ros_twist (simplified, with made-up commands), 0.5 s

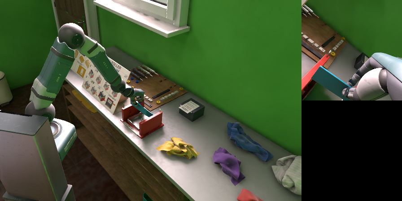R 471 -316 1022, 12 -3 -99, 72 -68 11, 0, tips 15 40 124, 16 53 125, 7 45 65. Base. Camera -638 -588 1890, 79 14 -59, 19 -98 2

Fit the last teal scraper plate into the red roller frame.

twist: {linear: {x: -0.010, y: 0.000, z: -0.010}, angular: {x: 0.00, y: 0.00, z: -0.01}}
gripper: {position: 0.000}
thumb: {thumb_x: 0.000, thumb_y: 0.000, thumb_z: 0.000}
index: {index_x: 0.000, index_y: 0.000, index_z: 0.000}
middle: {middle_x: 0.000, middle_y: 0.000, middle_z: 0.000}
cmd_vel: {linear: {x: 0.000, y: 0.000}, angular: {z: 0.000}}
